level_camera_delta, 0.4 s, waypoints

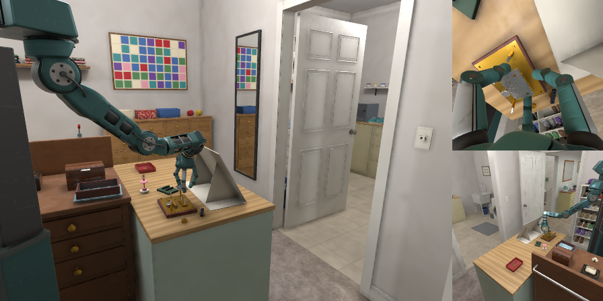R -186 454 1193, 0 100 0, 85 0 -53, 57, tips 0 -42 153, 16 9 153, -43 25 153. Base. Camera 545, 0 23 97, 100 -1 0

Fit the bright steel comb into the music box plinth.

R503503469500499500485t500506499i499500500m510495499 B500500500
